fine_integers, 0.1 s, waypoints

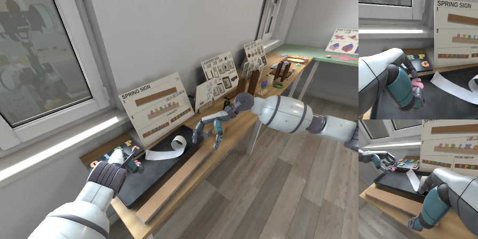R 619 -169 102, -32 59 -74, 91 40 -7, 55, tips 21 6 153, 22 109 155, 8 55 93. L 727 132 72, 13 -56 -82, -97 -23 0, 18, tips 24 -30 134, 26 -80 136, 9 -56 79. Base. Camera 252 227 633, 66 -46 -60, -59 -81 -3
61925,-16896,10182,-13653,-20324,-4396,5484,2122,648,15328,2154,10888,15482,846,5457,9331,72727,13151,7226,21029,-16689,6577,1755,2430,-3008,13438,2577,-8049,13607,867,-5556,7943,0,0,0

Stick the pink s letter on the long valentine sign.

56958,-4792,10116,-13634,-20277,-4431,5486,2110,626,15325,2138,10963,15479,766,5450,9287,60478,14006,6385,20936,-16646,6473,293,2424,-3587,13130,2778,-7134,13195,868,-5593,7977,3,-19,-4
